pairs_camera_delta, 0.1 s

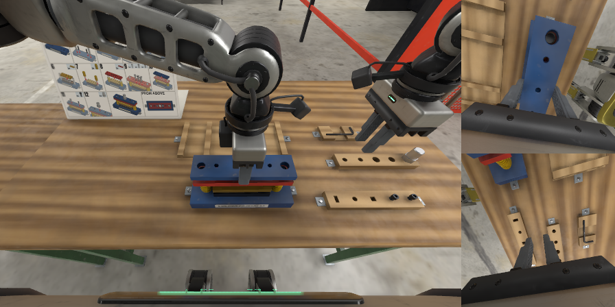R 291 -25 366, 0 62 79, 0 -79 62, 22. L 27 26 360, 0 62 79, 0 79 -62, 56. Base. Head 0 52. Camera 1285, 0 -62 -79

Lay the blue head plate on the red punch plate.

R: position x=+0 y=+1 z=+0 | L: position x=+0 y=+3 z=+4 rotation rx=+0.1 ry=+0.0 rz=+0.0 grip=-10
